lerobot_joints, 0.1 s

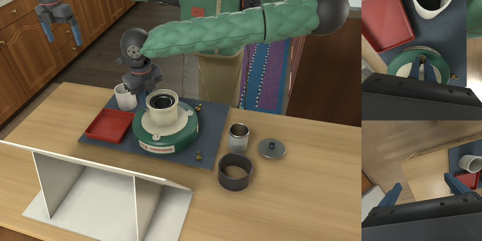R joints 124 66 -105 114 -72 99 -132, 653 -387 224, 0 0 -100, 0 100 0, 110. L joints 107 24 -102 99 -76 83 -48, 753 -39 90, 0 0 -100, -86 52 0, 12. Torso joints 515. Camera 1367 336 663, -67 -29 -68, -34 94 -6
{"right_j1.pos": 123.6, "right_j2.pos": 66.1, "right_j3.pos": -104.7, "right_j4.pos": 113.9, "right_j5.pos": -71.5, "right_j6.pos": 99.3, "right_j7.pos": -132.4, "right_grip.pos": 100, "left_j1.pos": 107.2, "left_j2.pos": 23.8, "left_j3.pos": -102.0, "left_j4.pos": 98.9, "left_j5.pos": -75.6, "left_j6.pos": 82.7, "left_j7.pos": -48.5, "left_grip.pos": 11, "t1.pos": 514.5}

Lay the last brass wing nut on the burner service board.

{"right_j1.pos": 123.6, "right_j2.pos": 66.1, "right_j3.pos": -104.7, "right_j4.pos": 113.9, "right_j5.pos": -71.5, "right_j6.pos": 99.3, "right_j7.pos": -132.4, "right_grip.pos": 100, "left_j1.pos": 107.3, "left_j2.pos": 23.7, "left_j3.pos": -101.8, "left_j4.pos": 98.8, "left_j5.pos": -75.4, "left_j6.pos": 82.9, "left_j7.pos": -48.5, "left_grip.pos": 0, "t1.pos": 514.5}
